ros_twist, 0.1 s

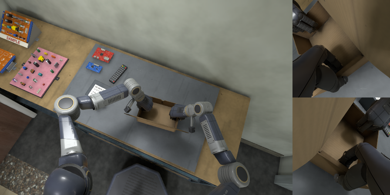R 536 -57 909, 3 -11 -99, -9 99 -11, 5, tips 15 32 124, 22 52 122, 5 52 122, -10 44 54, -22 42 51. L 517 150 910, 1 28 -96, 1 96 28, 4, tips 14 -33 124, 17 -52 124, 2 -52 123, -10 -43 56, -22 -42 51. Base. Camera 196 -1 1949, 35 14 -93, 37 -93 0

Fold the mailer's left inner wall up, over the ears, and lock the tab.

right_twist: {linear: {x: -0.006, y: -0.007, z: -0.025}, angular: {x: -0.10, y: -0.04, z: -0.01}}
right_gripper: {position: 0.000}
right_thumb: {thumb_x: 0.000, thumb_y: 0.000, thumb_z: 0.000}
right_index: {index_x: 0.000, index_y: 0.000, index_z: 0.000}
right_middle: {middle_x: 0.000, middle_y: 0.000, middle_z: 0.000}
right_ring: {ring_x: 0.000, ring_y: 0.000, ring_z: 0.000}
right_little: {little_x: 0.000, little_y: 0.000, little_z: 0.000}
left_twist: {linear: {x: 0.000, y: 0.000, z: 0.000}, angular: {x: 0.00, y: 0.00, z: 0.00}}
left_gripper: {position: 0.000}
left_thumb: {thumb_x: 0.000, thumb_y: 0.000, thumb_z: 0.000}
left_index: {index_x: 0.000, index_y: 0.000, index_z: 0.000}
left_middle: {middle_x: 0.000, middle_y: 0.000, middle_z: 0.000}
left_ring: {ring_x: 0.000, ring_y: 0.000, ring_z: 0.000}
left_little: {little_x: 0.000, little_y: 0.000, little_z: 0.000}
cmd_vel: {linear: {x: 0.000, y: 0.000}, angular: {z: 0.00}}
